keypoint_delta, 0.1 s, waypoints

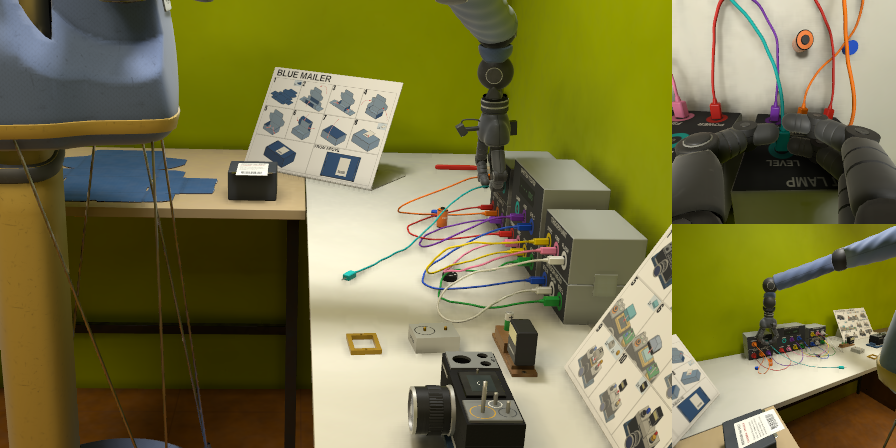R 368 536 1949, 7 99 8, -6 -7 100, 5, tips 0 -17 159, 15 7 159, -15 14 161. Base. Camera 640, 1 31 95, 100 -3 0

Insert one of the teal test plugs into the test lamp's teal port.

R500501500502501477499498522t500491500i500518501m500510499 B500500500
